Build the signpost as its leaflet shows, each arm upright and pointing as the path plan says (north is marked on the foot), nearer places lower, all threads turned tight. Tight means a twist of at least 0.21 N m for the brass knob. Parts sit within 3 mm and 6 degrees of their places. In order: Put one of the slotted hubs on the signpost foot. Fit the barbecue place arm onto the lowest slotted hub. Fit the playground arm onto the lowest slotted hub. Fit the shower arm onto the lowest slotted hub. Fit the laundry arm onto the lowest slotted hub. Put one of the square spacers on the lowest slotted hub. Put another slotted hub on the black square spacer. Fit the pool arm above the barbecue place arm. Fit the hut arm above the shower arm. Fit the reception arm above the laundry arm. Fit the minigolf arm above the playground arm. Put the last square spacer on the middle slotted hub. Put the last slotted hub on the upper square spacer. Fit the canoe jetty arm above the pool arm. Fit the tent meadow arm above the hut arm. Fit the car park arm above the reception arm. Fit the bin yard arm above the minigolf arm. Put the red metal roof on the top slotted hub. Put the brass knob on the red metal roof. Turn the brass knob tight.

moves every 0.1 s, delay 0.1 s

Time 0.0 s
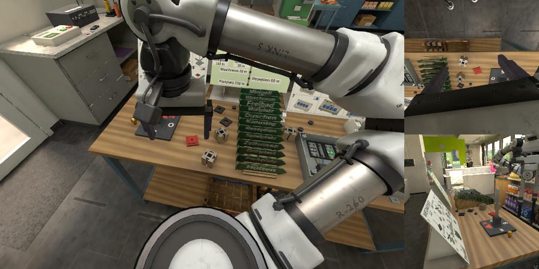C550 R488571306499600499400499499110e572536284

hold
R500497500
R500490500e500491500
R500482500e500482500
R500477500e500477500
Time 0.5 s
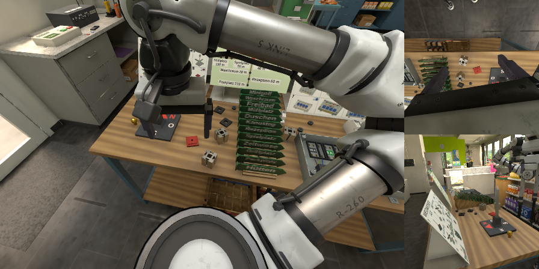C550 R488570306499600499400499499110e571537284

R500477500e500478500
R500479500e500479500
R500486500e501483500
hold
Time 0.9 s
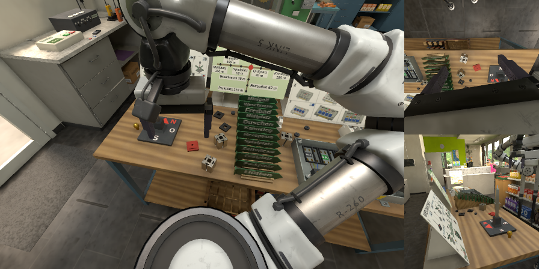C550 R488570306499600499400499499110e571537284

hold
R500500500
hold
hold
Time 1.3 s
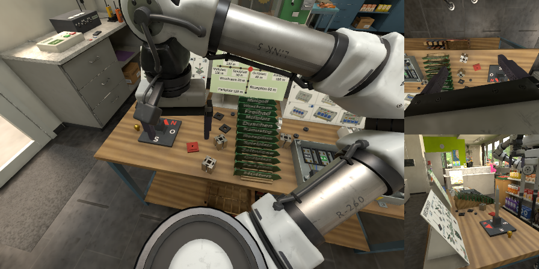C550 R488571306499600499400499499110e572536284

R501502502499504500500
R503506505498510500500
R505511509497519500500
R506515512496526501460
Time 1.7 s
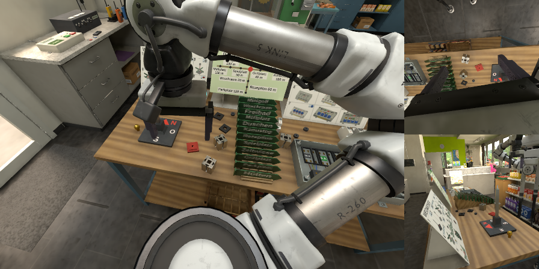C550 R488572307499600498400499505110e572536283

R507519515495532502460e506507496
R508521516494535503460e508511496
R508521517494536504500e509515497
R508520518495536504500e510517496
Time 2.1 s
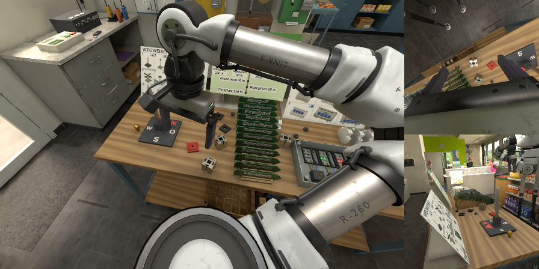C550 R491579313495599491412499547109e574537280

R507520518496536504470e510513492
R506521518497536505500e511516491
R506520518498536506500e512521491
R506520518498536506500
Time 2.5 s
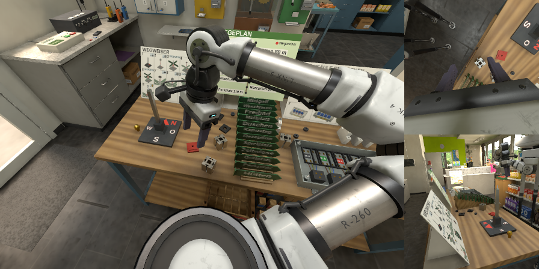C550 R494589321481598491453500588064e578544278

R507520519499536506500
R506519519500536507500
R506519519501536507500
R507519520501536507500
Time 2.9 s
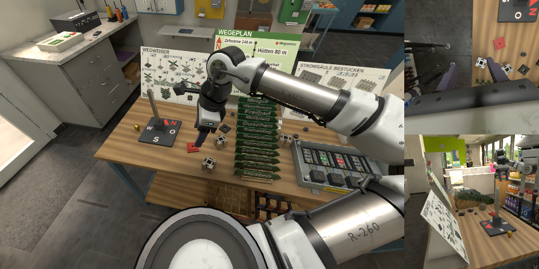C550 R496596328471596499497500600064e582548271

R507519520502536506500
R508518520504537506500
R508518520505537506500e503502487
R509518520505536506500e502503492
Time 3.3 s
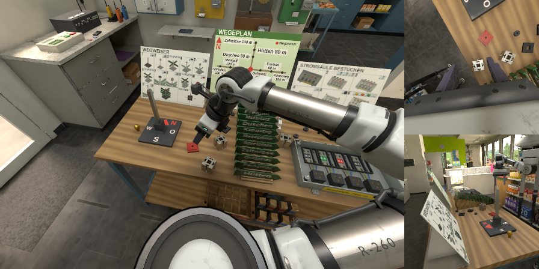C550 R499604336467593518548500588064e584547263

R509519520505536505500e501502498
R510518520506537504500e500503504
R510517520507537503500e498500512
R511517520508537503500e495496518
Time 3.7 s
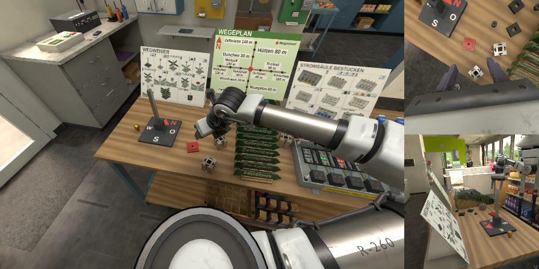C550 R504613346478588542589500546064e584548263

R511517519508537502500e493498527
R512517518507537501500
R512517517507537499500
R513518516507537498500
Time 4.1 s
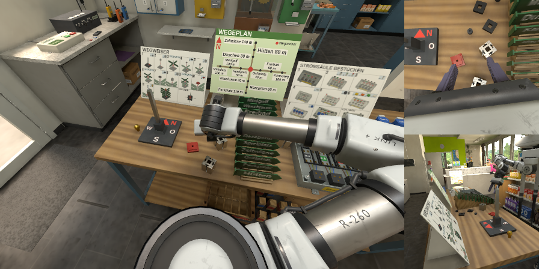C550 R508621353503583556600500495064e582548273

R513517515508537498500
R513517514507537497500
R513518513506537496500e472514551
R513519512505537496500e467511548
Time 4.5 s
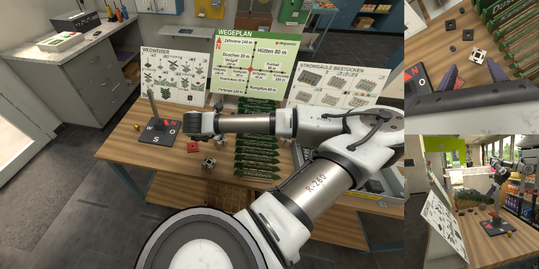C550 R514629359535577553584500445064e574554293

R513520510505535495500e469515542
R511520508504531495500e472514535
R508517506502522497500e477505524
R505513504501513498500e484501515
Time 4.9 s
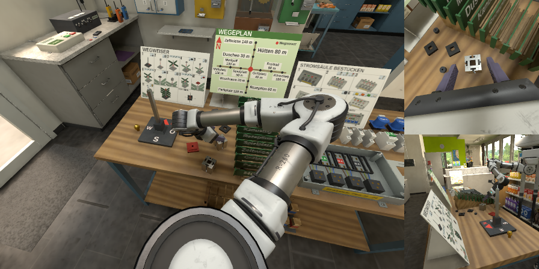C550 R519637363561572535550500413064e562560310

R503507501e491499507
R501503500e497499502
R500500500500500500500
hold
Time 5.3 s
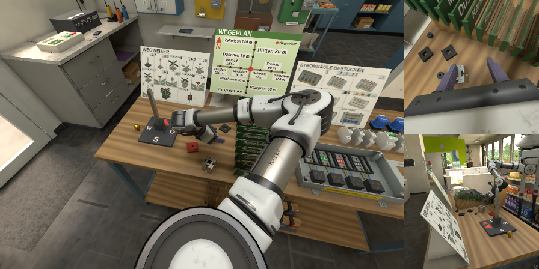C550 R520640364564571530543500410064e558560314

R499500501
R495500505500501500500
R490500510500502500500
R483500517500504501500e480503516
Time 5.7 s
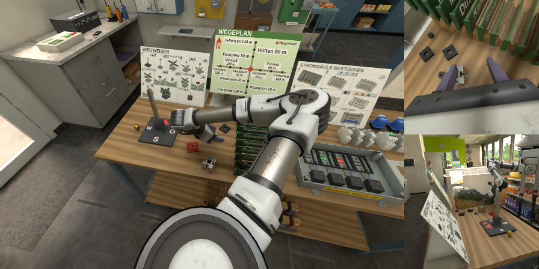C550 R519640365564570530542500409064e557560315

R477500523500505501500e469495521
R479500521500504500500e472495518
R486500514500503500500e480499512
R494500506e492501505
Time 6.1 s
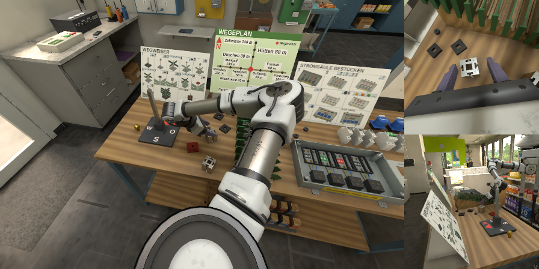C550 R511640373566571525536500407064e547560322

R498499502e498500501
hold
hold
R500507502
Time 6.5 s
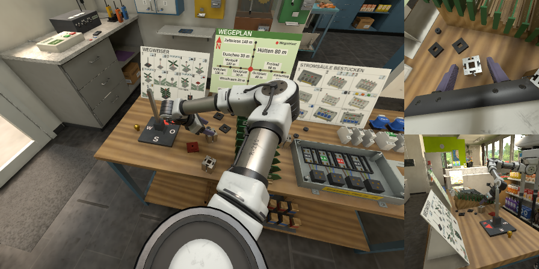C550 R510640375566571525535500406064e545560324

R501515504
R503524504
R505530504
R506532503
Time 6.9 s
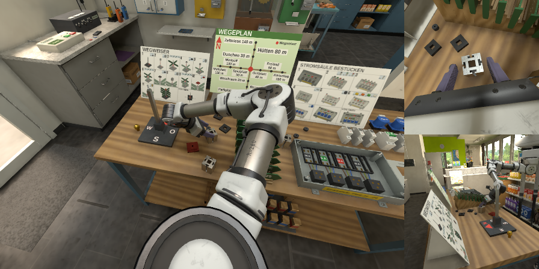C550 R510645376566571525535500406064e544563325

R506529502500500500460
R504518501500500500460
R502508501500500500460
R500502500500500500460
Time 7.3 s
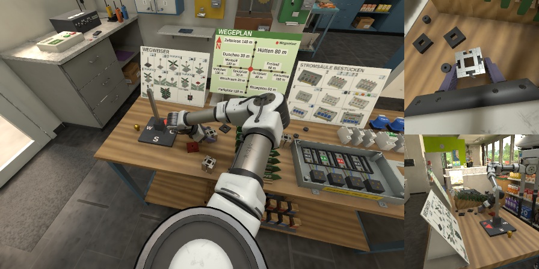C550 R513656377566571524535500406056e543570326

R500501500500500500490
R500501500500500500490
R500501500500500501490
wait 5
R499493500
R496484499500499500500
R488471498500496500500
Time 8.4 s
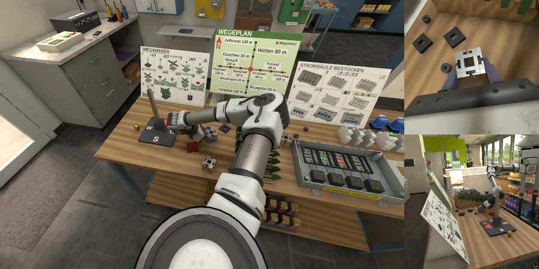C550 R513656377566571524535500406048e544570326

R477461496500492500500
R465457495500487500500
R456458495500482500500
R453459496500479500500
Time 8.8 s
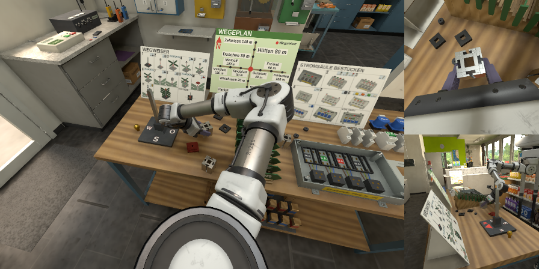C550 R504642375562571532545500411048e542561325

R453459497500478499500
R454459498501477499500
R455459499502477499500
R455458498502478499500
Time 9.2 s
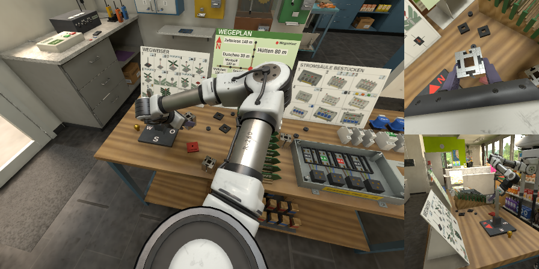C550 R484625374550571550571500430048e537550325

R453457496501479498500e490490501
R451457494501481499500e488495503
R452458493500484500500
R451458492500486500500
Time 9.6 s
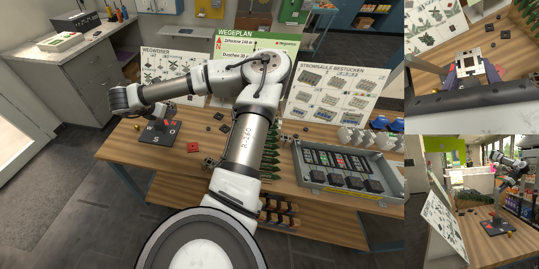C550 R465607373533569564589500454048e532544325

R450458491500487500500e476498507
R453461491500488500500e476503509
R459466493499490501500
R470474497500493501500
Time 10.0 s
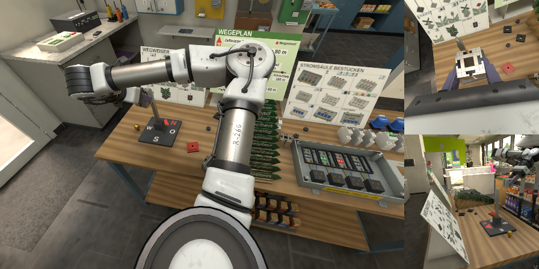C550 R445590370520570569596500472048e523542327

R481483499500495500500
R491492500
hold
hold
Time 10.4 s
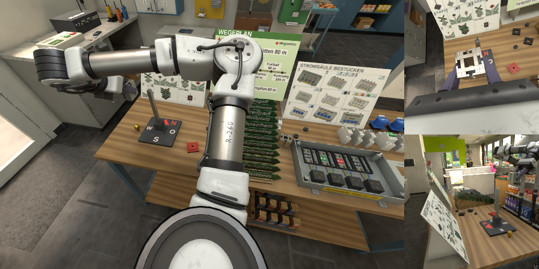C550 R436583369515570570598500480048e517539327

hold
R506500511
R512501523
R518501535
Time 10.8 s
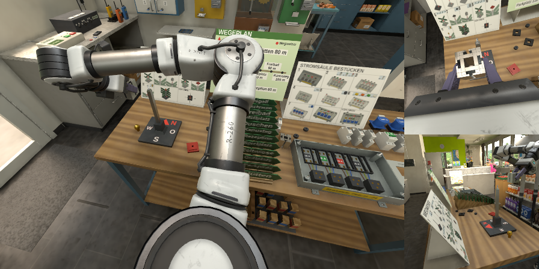C550 R437583372515570570598500480048e518539327

R520501541
R520501539
R516501531e511515503
R510502519e507518505
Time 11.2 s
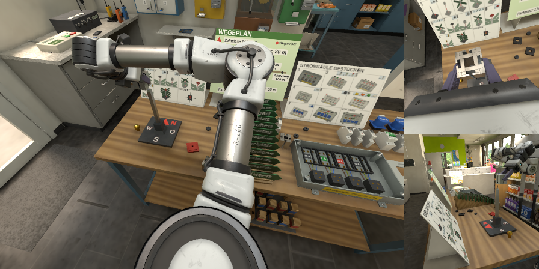C550 R444584386514570569598500480048e523542327

R504506509e504517505
R501509503
R500512500
R500514499
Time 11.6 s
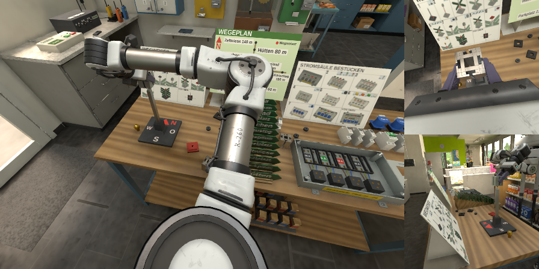C550 R447586391514570570598500480048e525549329

R500517500
R500526500
R500534499
R500540501
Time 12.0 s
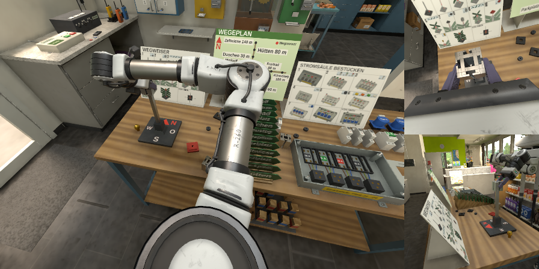C550 R446594391514570570598500480048e526552330

R500539500
R500538500e499511503
R500539500e498511503
R500538501e499514503
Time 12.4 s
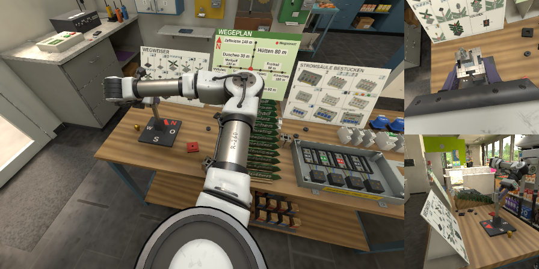C550 R446611391514570570598500480048e526559332

R501539501
R501539501
R500537501
R500530501
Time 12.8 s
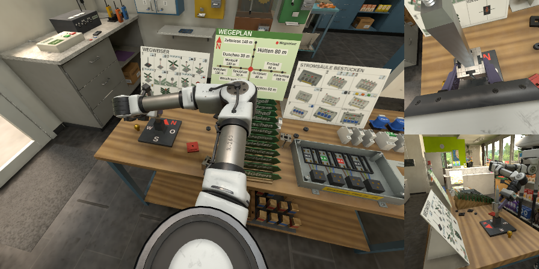C550 R446627391514570570598500480048e524566333

R501522501
R501515501
R500510501
R500505501
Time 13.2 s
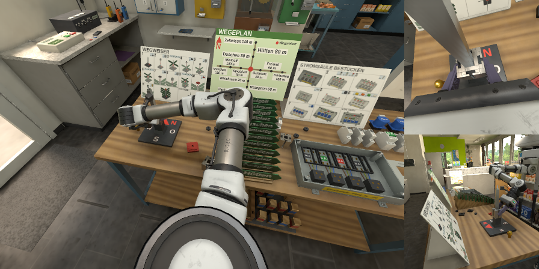C550 R446638391514570570598500480048e524572334

hold
hold
R500500500
hold
hold
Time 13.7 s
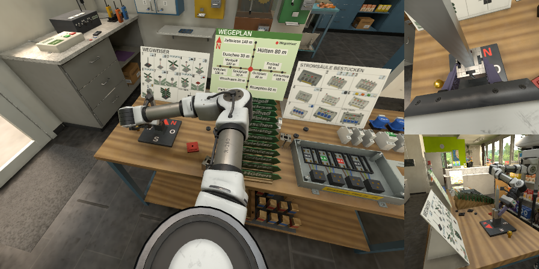C550 R446638391514570570598500480048e523572334

hold
hold
hold
hold
hold
R500500500500500500513
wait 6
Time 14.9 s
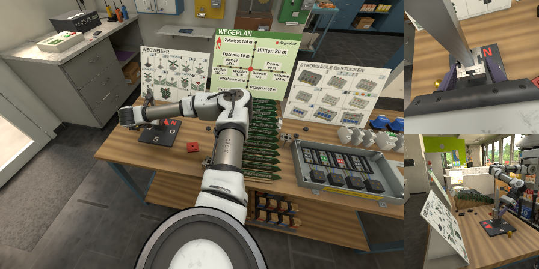C550 R446638391514570570598500480061e524572334

hold
R499495495
R498490488
R498482480500499500500
R501478475499497500500
R514483472497490500500
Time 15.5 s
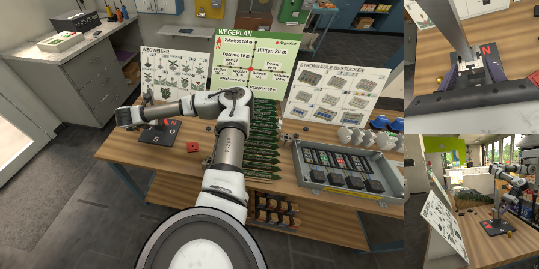C550 R446635387514570570598500480061e524570334

R529490473494483500460
R541495472492478500460
R547496472492475499460
R551499472492474498500e573483443
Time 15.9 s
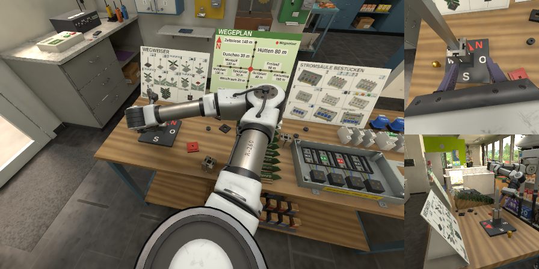C550 R453628376502574567600500497061e544564325

R553500474492474498464e566481435
R555501477492474498500e557480430
R556501479493474497500e545479430
R557501481494475496500
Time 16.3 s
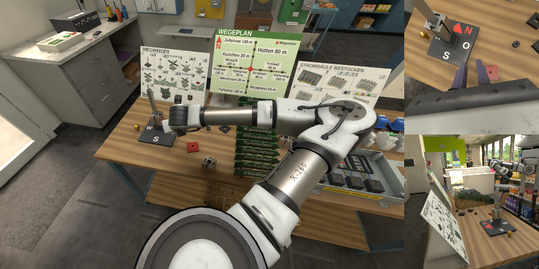C550 R477627363478581554593500538021e571557300

R557502482494476496500
R558503482494476496500e521499445
R559505482494476496500e520514451
R559506482495476496500e517523457
